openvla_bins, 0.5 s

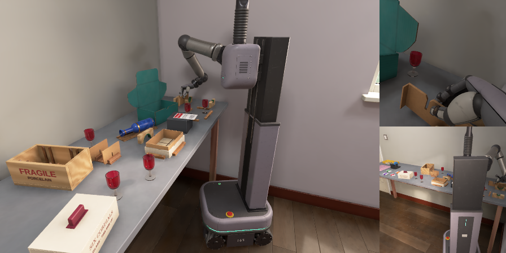R -51 -212 1531, -31 94 -11, -92 -27 29, 0, tips 14 32 104, 19 45 106, 3 44 105, -11 41 103. Base. Camera 468, 0 -92 -39

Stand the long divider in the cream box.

133 74 108 128 128 128 0 128 128 128 128 128 128 128 128 128 128 128 128 128 128 128
